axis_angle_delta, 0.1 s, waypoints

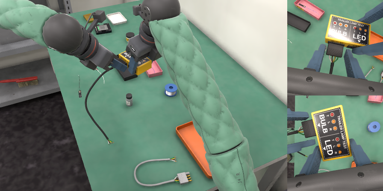R 585 -447 1057, 20 27 -94, 80 -60 0, 57. L 574 -379 1058, 54 -40 -74, -60 -80 0, 41. Camera -12 -586 1530, 70 15 -70, 21 -98 0

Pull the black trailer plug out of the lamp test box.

right position: 0.0 0.1 0.0; rotation: 0.99 -0.05 -0.12 0.1; gripper: 4.7
left position: 0.0 0.1 0.0; gripper: 0.1
